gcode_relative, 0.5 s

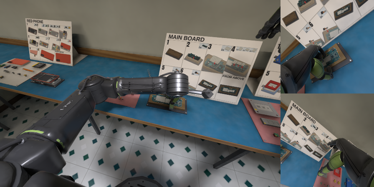R 533 -255 326, 0 0 -100, 100 0 0, 96, tips 15 -12 123, 21 106 124, 4 106 125, -13 107 122, -28 104 102. L 494 -28 24, 0 1 -100, -100 0 0, 25, tips 16 -19 106, 16 -75 108, 6 -43 74, -10 -40 66, -21 -39 60. Base. Head 16 44. Camera 101 21 442, 69 20 -70, 27 -96 0

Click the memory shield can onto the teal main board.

T2 G91 G1 X-10.1 Y0.6 Z-9.4 A-0.5 B0.1 C0.2 S25.1
